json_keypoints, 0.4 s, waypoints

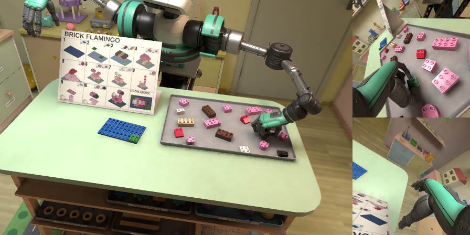R 497 -359 1106, 0 0 -100, 100 0 0, 96, tips 15 -12 123, 21 106 124, 4 106 125, -13 107 122, -28 104 102. L 445 512 814, 0 0 -100, 2 100 0, 16, tips 18 -24 108, 19 -65 109, 6 -44 64, -10 -42 57, -21 -41 52. Base. Camera 1286 357 1499, -75 -18 -63, -29 95 7
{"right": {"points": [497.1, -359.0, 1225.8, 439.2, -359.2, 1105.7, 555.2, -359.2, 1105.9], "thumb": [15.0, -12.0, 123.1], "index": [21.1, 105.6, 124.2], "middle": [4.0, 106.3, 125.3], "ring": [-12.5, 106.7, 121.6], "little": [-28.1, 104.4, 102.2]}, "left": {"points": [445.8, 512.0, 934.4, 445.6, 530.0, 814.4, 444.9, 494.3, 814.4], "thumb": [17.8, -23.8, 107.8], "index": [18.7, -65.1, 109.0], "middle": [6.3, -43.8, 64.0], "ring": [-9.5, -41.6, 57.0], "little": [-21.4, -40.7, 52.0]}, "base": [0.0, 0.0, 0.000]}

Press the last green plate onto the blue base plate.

{"right": {"points": [497.1, -359.3, 1225.8, 439.0, -359.5, 1105.9, 555.0, -359.5, 1105.8], "thumb": [14.9, -12.0, 123.1]}, "left": {"points": [465.4, 429.7, 960.1, 465.2, 440.3, 840.1, 464.8, 419.3, 840.1], "thumb": [16.8, -30.4, 104.4], "index": [19.5, -53.1, 102.8], "middle": [6.3, -44.8, 62.2], "ring": [-10.5, -42.5, 56.1], "little": [-21.2, -41.2, 51.5]}, "base": [0.0, 0.1, 0.000]}
